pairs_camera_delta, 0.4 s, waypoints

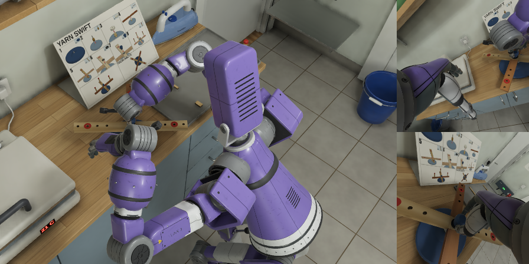R -245 -48 1679, -8 59 80, 11 -79 60, 16, tips 16 26 124, 16 69 125, 6 45 62, -10 43 56. L -244 77 1335, -8 60 80, 86 44 -25, 96, tips 15 12 123, 21 -106 124, 4 -106 125, -13 -107 122. Base. Camera 1465, 8 -60 -80

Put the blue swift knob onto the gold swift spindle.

R: position x=+2 y=+1 z=+1 rotation rx=+0.0 ry=-2.9 rz=-4.1 grip=+2 thumb thumb_x=+0 thumb_y=-1 thumb_z=+0 index index_x=+0 index_y=+1 index_z=+0 middle middle_x=+0 middle_y=+0 middle_z=+0 ring ring_x=+0 ring_y=+0 ring_z=+0 | L: position x=+0 y=+0 z=+0 | base forward=+0 left=+0 turn_left=+0.0
